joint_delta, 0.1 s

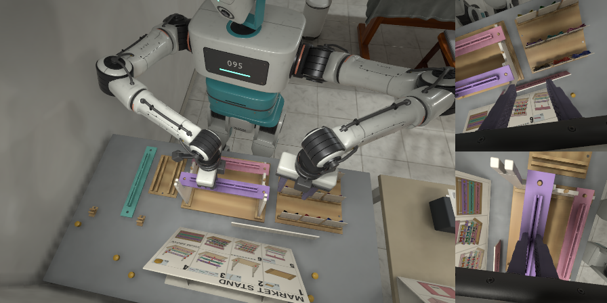R joints 105 7 -105 87 106 -78 -23, 437 24 969, 0 0 -100, -99 -17 0, 13. L joints 133 54 -121 109 114 -88 48, 418 271 1074, 0 0 -100, 0 100 0, 60. Torso joints 386. Base. Camera 681 184 1730, -43 -18 -88, -34 94 -2

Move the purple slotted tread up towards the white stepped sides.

R494500497501494506502487 B500500500
